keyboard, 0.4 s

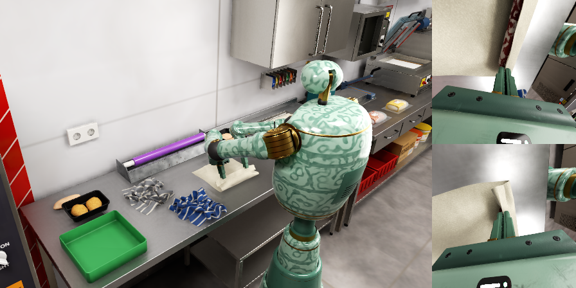R 191 1046 1662, 25 93 -28, 62 -38 -69, 2. L 64 1044 1554, 26 93 -27, 62 -38 -69, 2. Base. Camera 1105, 1 48 88, 100 -3 0

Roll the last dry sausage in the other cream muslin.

R> a10 f7 w12 i2 j1 z2 L> a11 f7 w12 i1 j1 z2
